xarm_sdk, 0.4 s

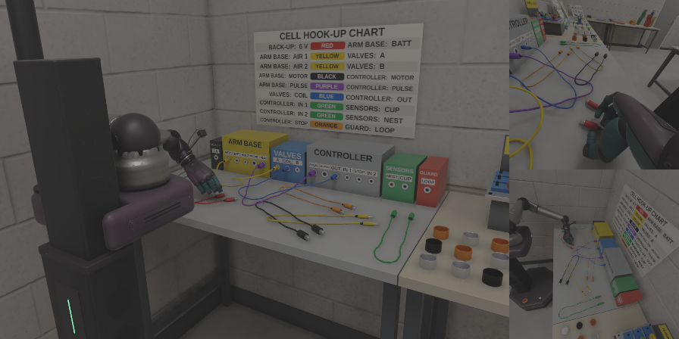R 486 124 24, 43 -21 -88, -43 -90 0, 16, tips 17 24 107, 17 67 108, 7 43 75, -10 40 66, -21 39 59. Base. Camera -543 -739 509, 79 54 -29, 56 -83 -4
arm.set_servo_cartesian([486.2, 124.2, 24.3, 180.0, -28.8, -25.6])
arm.set_gripper_position(141)
arm.move_thumb(16.8, 23.9, 106.6)
arm.move_index(17.3, 66.8, 107.6)
arm.move_middle(6.6, 43.1, 74.7)
arm.move_ring(-9.9, 40.1, 66.2)
arm.move_little(-21.1, 39.2, 59.5)
base.move(0.0, 0.0, 0.0)

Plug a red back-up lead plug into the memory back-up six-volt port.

arm.set_servo_cartesian([486.2, 124.3, 23.8, 180.0, -28.7, -25.5])
arm.set_gripper_position(101)
arm.move_thumb(17.5, 28.3, 105.0)
arm.move_index(17.8, 63.8, 106.6)
arm.move_middle(6.6, 43.1, 73.2)
arm.move_ring(-9.9, 40.1, 64.7)
arm.move_little(-21.1, 38.7, 58.4)
base.move(0.1, 0.1, 0.0)
